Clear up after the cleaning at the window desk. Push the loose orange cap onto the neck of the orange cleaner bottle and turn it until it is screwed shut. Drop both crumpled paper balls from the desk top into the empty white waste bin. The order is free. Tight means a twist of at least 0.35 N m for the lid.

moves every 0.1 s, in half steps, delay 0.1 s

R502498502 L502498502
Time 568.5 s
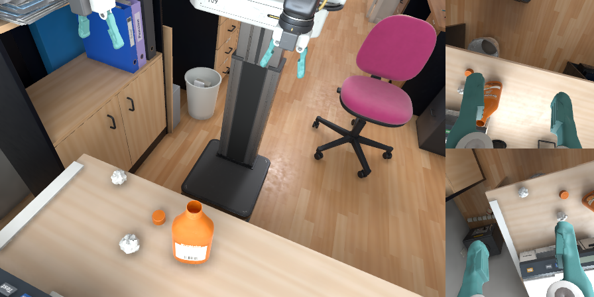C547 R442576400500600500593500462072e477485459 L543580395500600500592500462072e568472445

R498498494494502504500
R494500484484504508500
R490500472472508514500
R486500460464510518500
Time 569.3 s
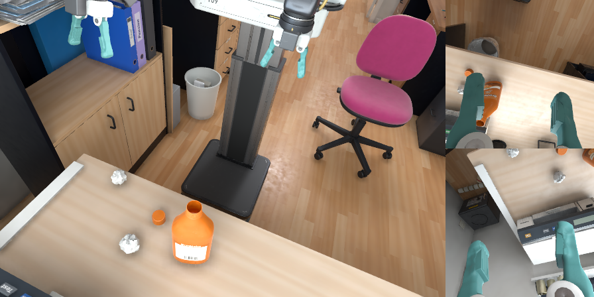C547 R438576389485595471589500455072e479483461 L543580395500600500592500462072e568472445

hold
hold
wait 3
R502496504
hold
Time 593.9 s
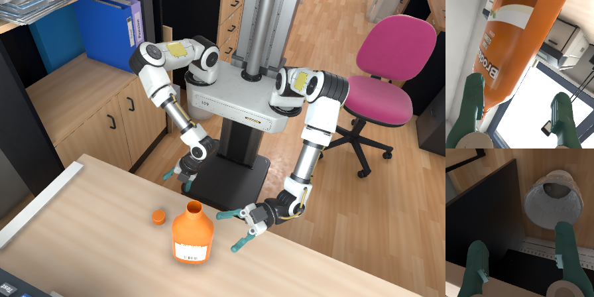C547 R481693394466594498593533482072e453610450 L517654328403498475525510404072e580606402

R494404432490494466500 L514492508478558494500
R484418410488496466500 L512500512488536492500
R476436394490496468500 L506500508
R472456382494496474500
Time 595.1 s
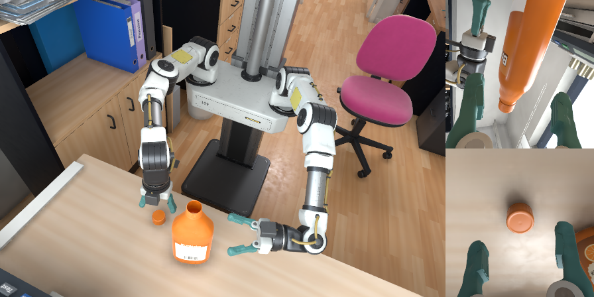C547 R473673355499600492599500485072e466620439 L519653329400500502498500400072e578617399

hold
hold
R500500504 L498496506
R500500506
hold
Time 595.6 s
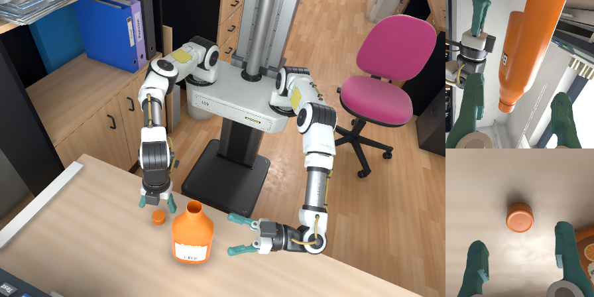C547 R473673355499600492599500485072e466620439 L519653330400500502498500400072e578617399

hold
hold
R500516500 L472498504
R500534498 L446500504
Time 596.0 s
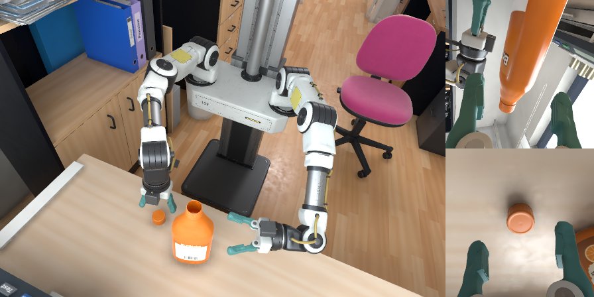C547 R473674355499600491599500485072e466621439 L518653330400500502498500400072e577617399

R498546496 L426500504500498500500
R498548496 L426500504
R500544496 L430498506
R500538498 L440496506
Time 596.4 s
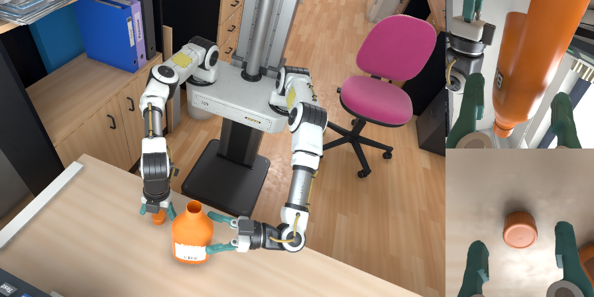C547 R472684354499600492599500485072e467626437 L503654330400500502498500400072e570619399

R500522500 L464496504
hold
hold
hold
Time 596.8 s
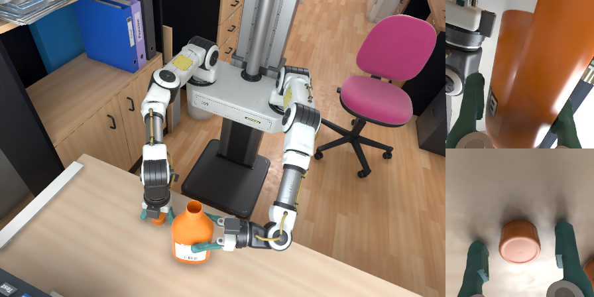C547 R473687354499600492599500485072e468628437 L498653330400500502498500400072e568619399

hold
R500498502500500500460 L500498504500500500487
R500498502500500500460
R500498504500500500460
L500498502
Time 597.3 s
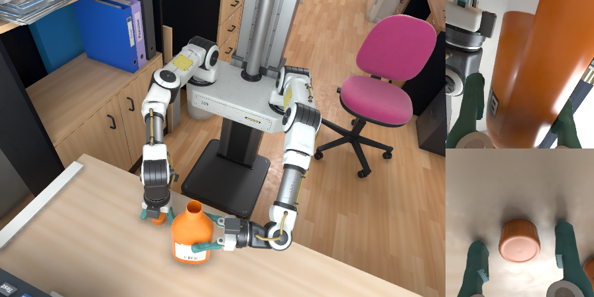C547 R472687354499600492599500485072e468628437 L498653330400500502498500400062e568619399

L500498502500500500495
hold
hold
hold
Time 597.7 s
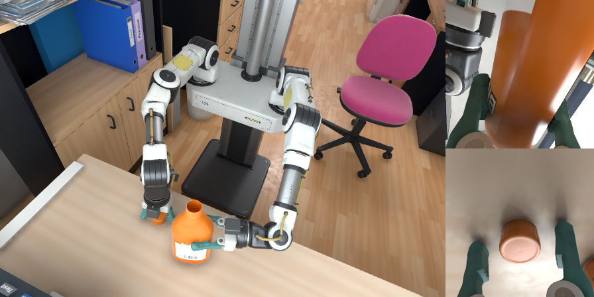C547 R472687354499600492599500485064e468628437 L498653330400500502498501400061e568620399

R500498502500500500460
R500498502500500500490
R500494504500500500490
R500472504500500500490
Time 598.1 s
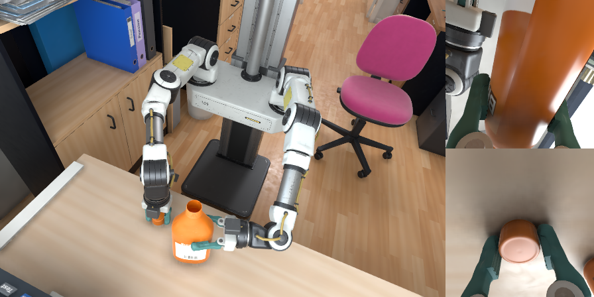C547 R472687354499600492599500485037e468628437 L498653330400500502498501400061e568620399

R500444506
R494412512502506500500 L500498504498500500500
R486390520504512498500 L498496506
R482380528506516498500 L492486512
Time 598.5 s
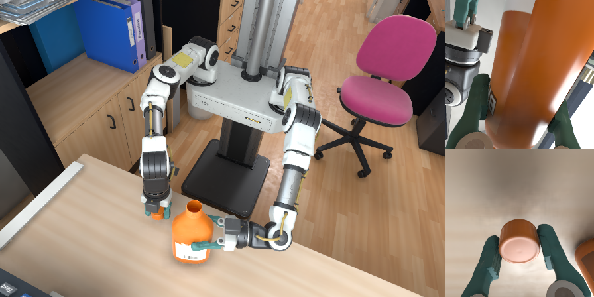C547 R472674355498600492598500482037e467620438 L498653330400500502498500400061e568619399

R478378534506518498500 L482478524
R478378538504520498500 L468476542
R476380540504522500500 L456484558
R478380542502522500500 L446492572
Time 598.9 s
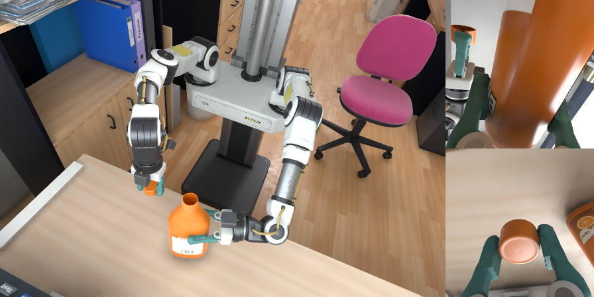C547 R467650361499600495595500470037e466609442 L494651336400500501499500400061e567610401

R478382544500520500500 L440496578
R478382546496520502500 L438496580
R478390544496520502500 L438496580
R484410538496516502500 L438496582
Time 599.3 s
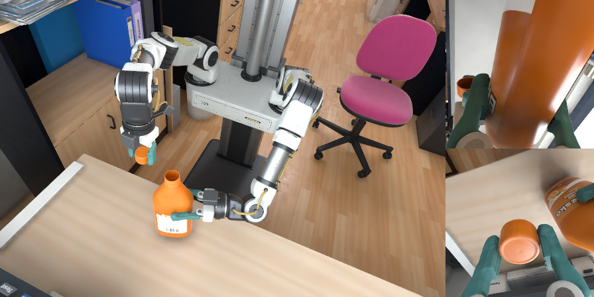C547 R462624370497600494590500455037e465599448 L480650352400500501499500400060e563601406

R490434528496512502500 L438498582
R494464518 L438498580
L444498574
L454502560
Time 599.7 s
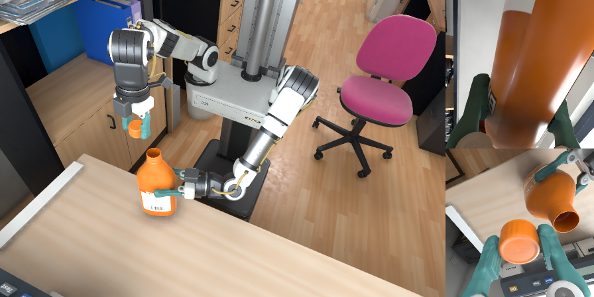C547 R461615373496600493587500451037e465595450 L469650366400500501499500400061e559597410

L466506546
L478512530
L486516520
L494510510
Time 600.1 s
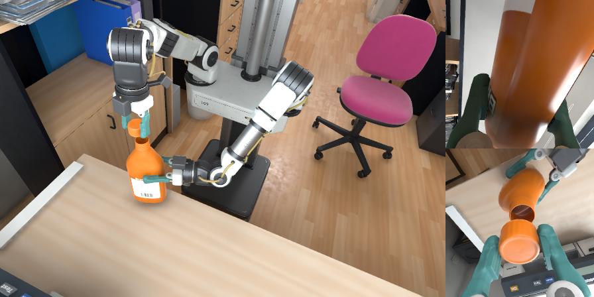C547 R461616373496600493587500451037e465595450 L462652374400500502498500400061e556597410

hold
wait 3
R502498502
hold
hold
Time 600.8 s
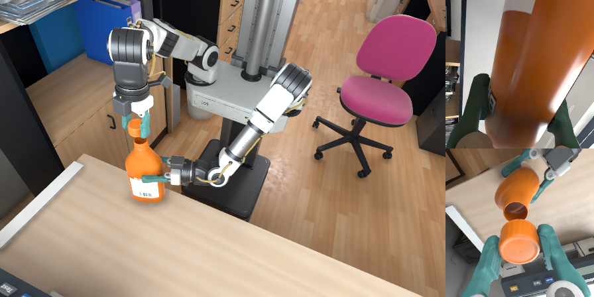C547 R461615373496600493587500451037e465595450 L462653375400500502498500400061e556597410

R504514506
R504528510
R504532514
R504528512
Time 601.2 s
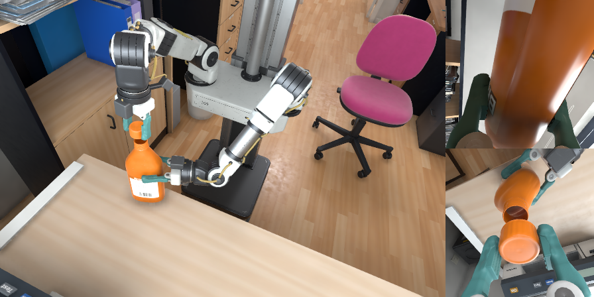C547 R461619374496600493587500451037e461595453 L462653375400500502498500400061e556597410

R504522508
R502516504
R500512502
R502508502
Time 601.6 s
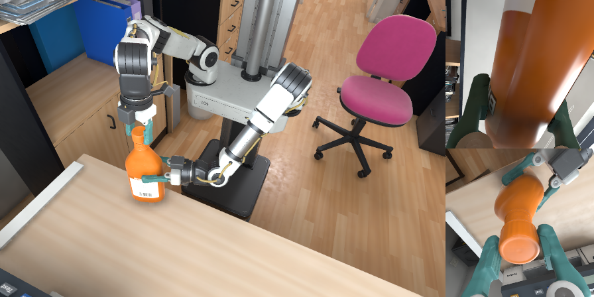C547 R461624375496600493587500451037e458596454 L462653375400500502498500400061e556597410

R502508502
R502508502
hold
hold
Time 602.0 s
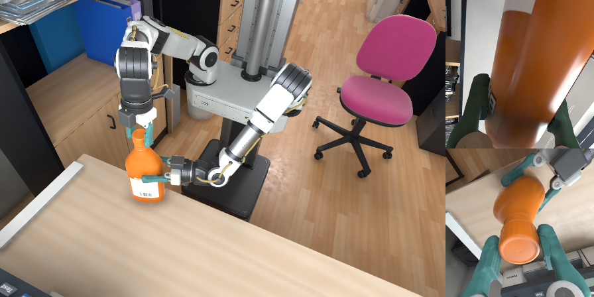C547 R461626375496600493587500451037e457596455 L462653375400500502498500400061e556597410

hold
R500508502
R502516502
R502520502
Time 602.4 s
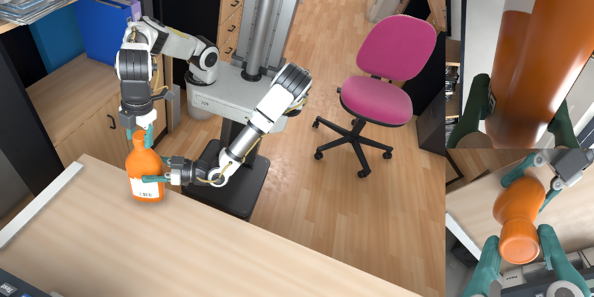C547 R461628375496600493587500451037e457597455 L462653375400500502498500400061e556597410

R502516502500504500500
R500510502500524500500
R502506502500548500500
R500508502500578500500 L502498502
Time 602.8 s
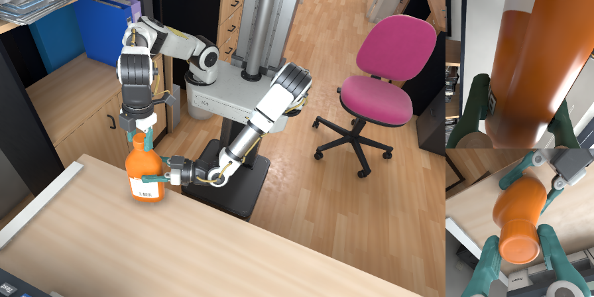C547 R461629375495600493578500438037e457597455 L462653375400500502498500400061e556598410

R500508502500600500500
R500508502500612500500
R500508502500614500500
R502508504500614500500
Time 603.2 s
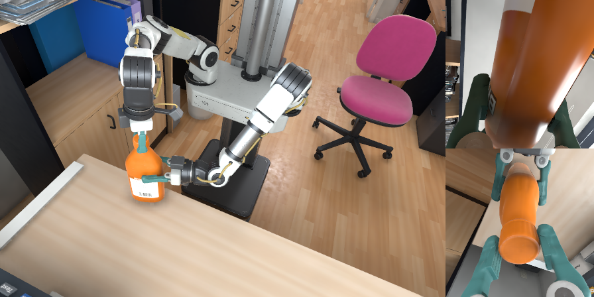C547 R461629375492600499508500400037e460596453 L462653375400500502498500400061e556598410

R502508504500614500500
R502508504502616500500
R502508502502616500500
R502508502502616500500
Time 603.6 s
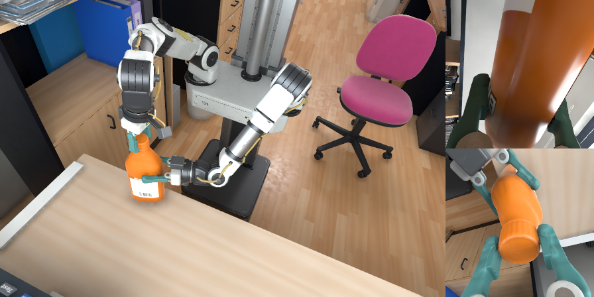C547 R461629376494600505435500424037e463596451 L462653375400500501499501400061e556598410

R504508502502614500500
R504506502502614500500
R504506502500616500500
R504506502500616500500
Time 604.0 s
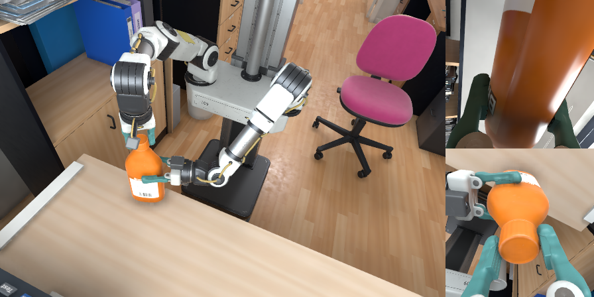C547 R462630376498600508401500483037e466597449 L462653375400500501499501400061e556597410

R502506502500614500500
R502506500502614500500
R502506500502614500500
R502506500500616500500
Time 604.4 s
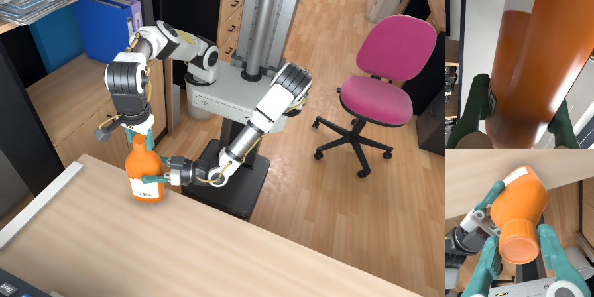C547 R462630376506600506424500565037e465597449 L462653375400500501499501400061e556597410

R502506500500614500500
R502506500500614500500
R500506500500614500500
R500506500500614500500
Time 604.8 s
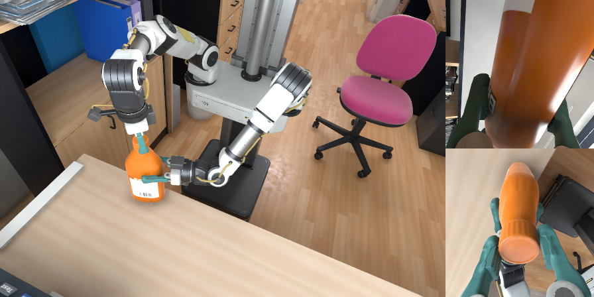C547 R462630375508600500493500600037e464593453 L462653375400500501499500400061e556597410

R500506500500612500500
R500506500500594498500
R498506500502572498500
R498506500502544500500e496504502
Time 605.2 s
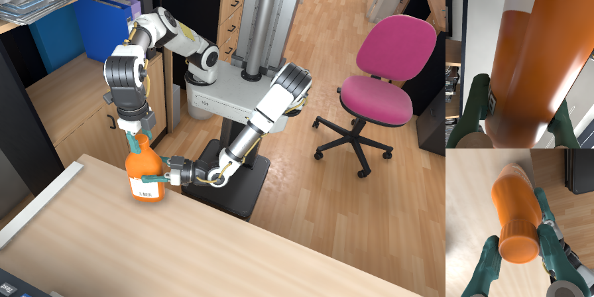C547 R462630375508600496547500588037e464590456 L462653375400500503497500400061e556598410

R500506502500522500500
hold
hold
hold
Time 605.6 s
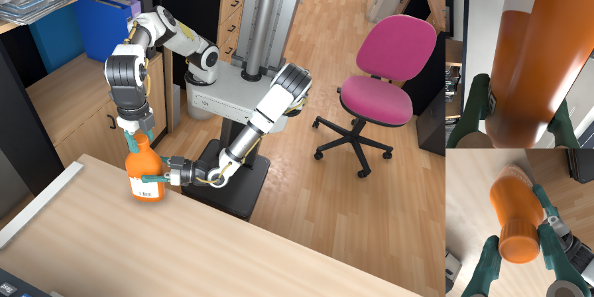C547 R462630375508600495551500586037e463590456 L462653375400500503497500400061e556598410

R500506500502506500535
hold
hold
R500506502500504500500
hold
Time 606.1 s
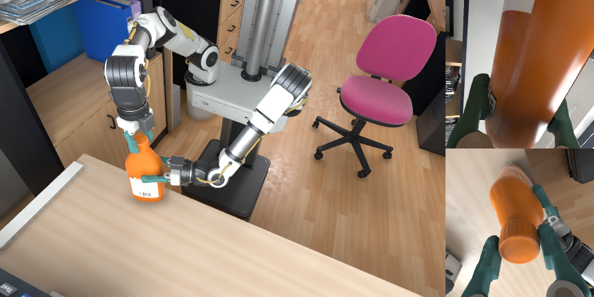C547 R462630375507600496551500586042e463590456 L462653375400500503497500400061e556598410

hold
hold
hold
R502482504
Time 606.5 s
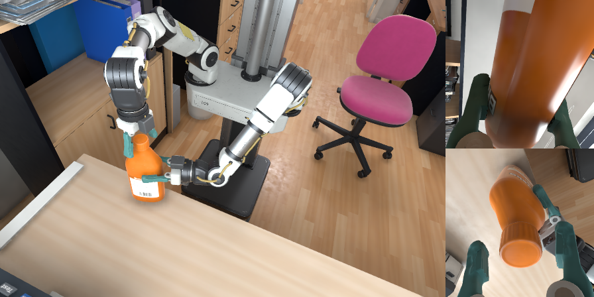C547 R462631375507600496552500585072e463590456 L462653375400500502498500400061e556597410

R502454506
R508432528502500502500
R516430562504500508500
R520444582506500510500 L506492498
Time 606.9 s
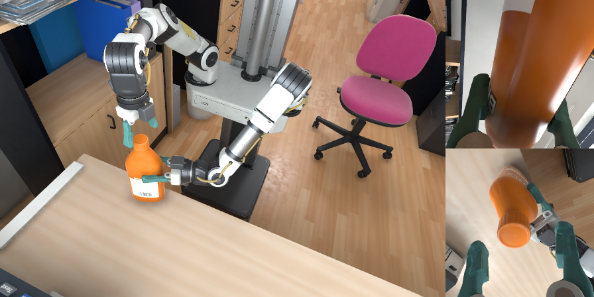C547 R463620380505600496552500585072e465585460 L462653375400500502498500400061e556597410

R522462582508500510500 L512480488
R516478560506500506500e506470544 L524476470500498500500
R510490530504500504500e500488520 L540482452
L552492438500496502500
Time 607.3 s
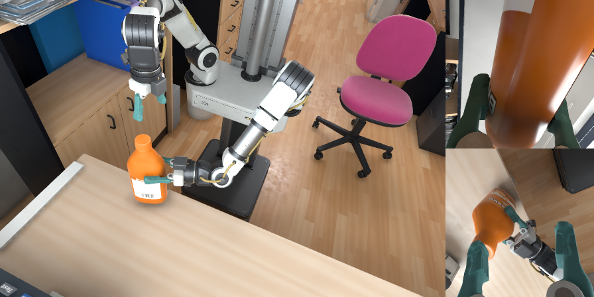C547 R466615392500600500552500585072e466577470 L467650368400500501499500400061e558596410

L560496428500496502500
L564498424500496500500
L564498426500496500500
L564498424500494500500e526530478
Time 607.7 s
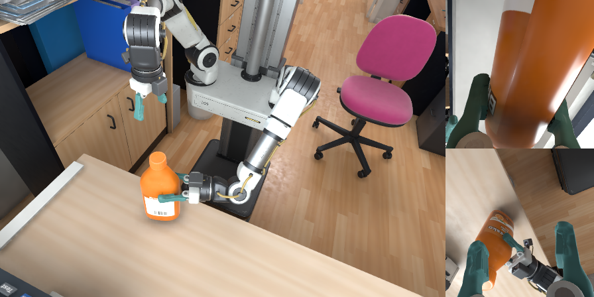C547 R466615392500600500552500585072e466577470 L478650355400500499501500400061e563599407

R500498504 L564496424
L564496424498494502500
L560498426
L552500436500496500500
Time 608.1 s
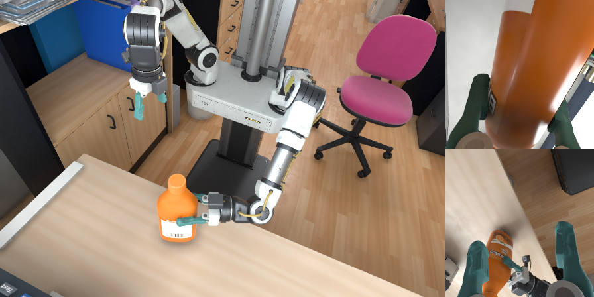C547 R466615392500600500552500585072e466577470 L491650339400500495505500400061e567606403

L542506452500496500500
L530510466
L520514480
L510512490500498500500
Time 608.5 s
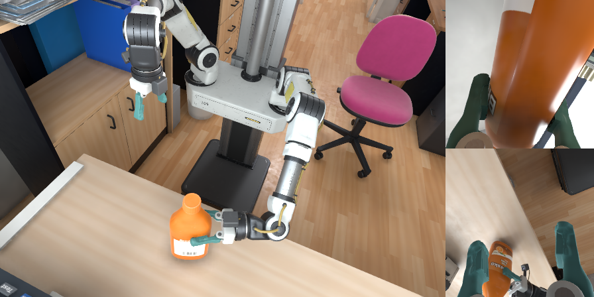C547 R466615392500600500552500585072e466577470 L498653331400500494506500400061e569613400

hold
hold
hold
L500498502
L500500502500500500511
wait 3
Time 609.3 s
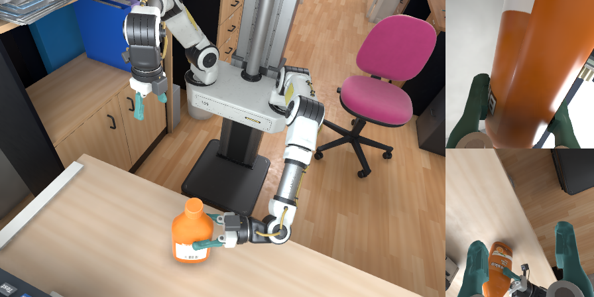C547 R466615392500600500552500585072e466577470 L498653330400500493507500400061e569614400

L500498502
hold
L504496502
L524498504
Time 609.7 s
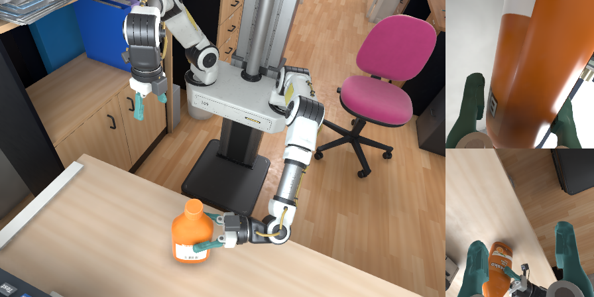C547 R466615392500600500552500585072e466577470 L498654330400500493507500400072e569614400

L550498506
L574498508
L586496506
L592498508
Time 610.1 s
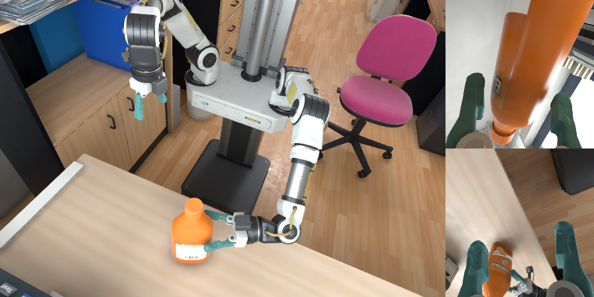C547 R466615392500600500552500585072e466577470 L509654331400500493507500400072e575611401

L588498508
L578498508
L560498506
L534498504
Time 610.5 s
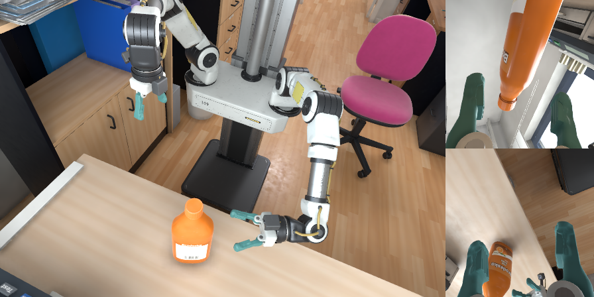C547 R466615392500600500552500585072e466577470 L527654332400500493507500400072e581609401

L512498504
hold
hold
hold
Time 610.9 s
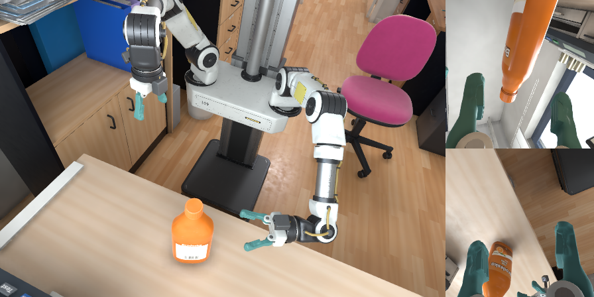C547 R466615392500600500552500585072e466577470 L528654332400500493507500400072e582609401

hold
L500498502
hold
hold
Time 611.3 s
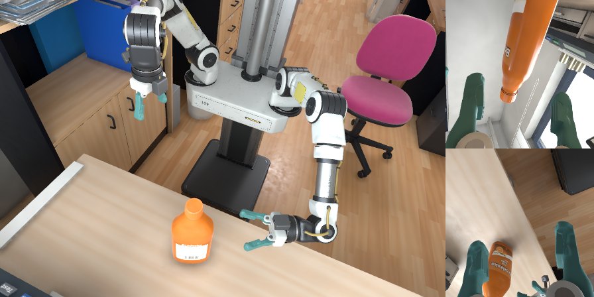C547 R466615392500600500552500585072e466577470 L528654332400500493507500400072e582609401

hold
hold
hold
hold
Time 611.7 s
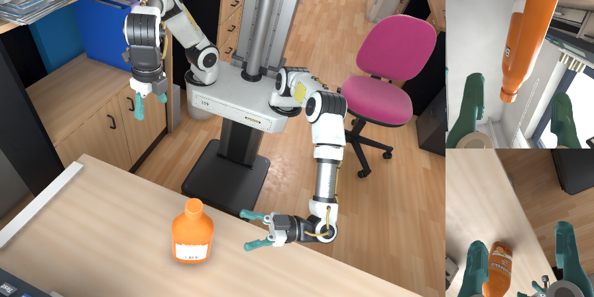C547 R466615392500600500552500585072e466577470 L528654332400500493507500400072e582609401

done
